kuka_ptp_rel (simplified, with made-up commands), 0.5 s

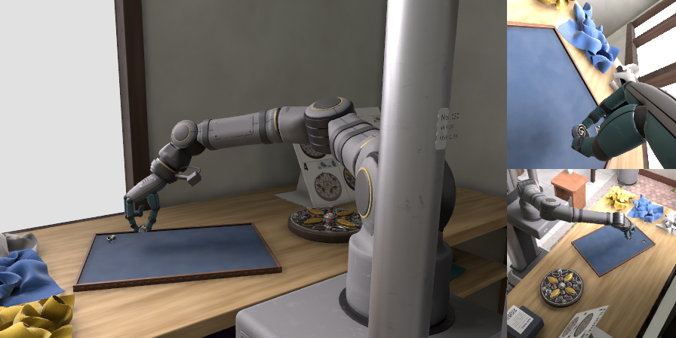R joints 31 75 73 70 -43 50 -59, 600 154 56, 14 -1 -99, 19 98 2, 7, tips 13 24 104, 13 50 106, 6 37 60. Torso joints 505. Base. Camera -282 471 373, 80 -56 -21, -57 -82 0

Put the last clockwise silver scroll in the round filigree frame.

PTP_REL {A1 13.88, A2 -15.50, A3 -5.62, A4 21.67, A5 -0.28, A6 -17.28, A7 21.61}
GRIP(0.0)
